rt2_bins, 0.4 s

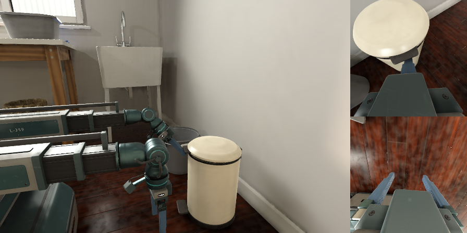R 570 -232 278, 0 0 -100, 0 -100 0, 80. L 771 44 345, 59 -36 -72, -52 -85 0, 0. Camera 449 -709 766, 34 90 -29, 94 -35 0

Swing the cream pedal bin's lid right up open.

0 128 128 128 128 128 128 0 132 127 168 99 83 131 255
